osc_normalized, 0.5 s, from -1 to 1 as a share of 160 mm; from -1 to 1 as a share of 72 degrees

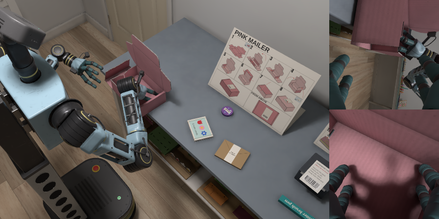R 456 -27 825, 47 23 -85, 44 -90 0, 104, tips 19 -60 131, 19 60 131, -19 60 131, -19 -61 131. L 339 181 864, 36 -87 -34, 13 -31 94, 104, tips 18 60 131, 19 -60 131, -19 -60 131, -19 60 131. Base. Camera -56 -857 1981, 36 48 -80, 76 -65 -4

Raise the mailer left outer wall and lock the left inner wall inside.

[0.000, 0.000, 0.000, 0.000, 0.000, 0.000, -0.87, 0.000, 0.000, 0.000, 0.000, 0.000, 0.000, 0.000, 0.000, 0.000, 0.000, 0.000, 0.000, 0.218, -0.141, -0.062, 0.004, 0.000, -0.017, -0.85, 0.000, 0.000, 0.000, 0.000, 0.000, 0.000, 0.000, 0.000, 0.000, 0.000, 0.000, 0.000, 0.000, 0.000, 0.000]
